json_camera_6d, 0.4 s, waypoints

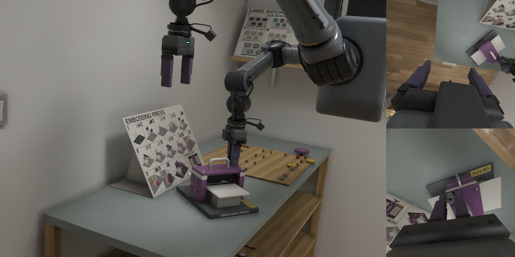R 143 115 1620, -8 97 23, 30 24 -92, 22. L -46 -131 1240, -8 97 23, 47 -17 87, 94. Base. Camera 1459, 8 -97 -23
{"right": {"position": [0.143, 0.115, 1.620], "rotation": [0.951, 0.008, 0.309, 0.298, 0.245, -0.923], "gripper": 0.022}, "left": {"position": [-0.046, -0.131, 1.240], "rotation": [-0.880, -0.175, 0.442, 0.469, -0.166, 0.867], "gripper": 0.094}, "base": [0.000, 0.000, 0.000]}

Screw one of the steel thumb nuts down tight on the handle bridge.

{"right": {"position": [0.144, 0.115, 1.621], "rotation": [0.973, 0.130, -0.189, -0.213, 0.211, -0.954], "gripper": 0.034}, "left": {"position": [-0.046, -0.131, 1.240], "rotation": [-0.880, -0.175, 0.442, 0.469, -0.166, 0.867], "gripper": 0.094}, "base": [0.000, 0.000, 0.000]}
